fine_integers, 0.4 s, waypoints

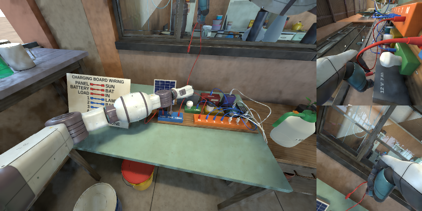R 941 -95 520, 29 -1 -96, 96 1 29, 0, tips 24 48 134, 28 64 136, 9 56 80. L 927 -95 129, 88 -17 -44, -5 89 -44, 6, tips 21 -39 153, 23 -79 155, 9 -52 89. Base. Camera 230 12 585, 75 10 -66, 14 -99 0
94143,-9515,51953,20520,20638,2997,0,2352,4805,13418,2783,6430,13558,882,5569,7958,92718,-9524,12936,-3349,20272,-4436,584,2056,-3926,15302,2324,-7863,15510,884,-5237,8888,0,0,0

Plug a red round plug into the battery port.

94160,-9514,51922,20522,20640,2995,0,2439,5333,13141,2869,5990,13299,881,5571,7949,92806,-9515,12842,-3341,20266,-4412,1280,2189,-3348,15339,2292,-8002,15526,885,-5390,9220,-1,6,1
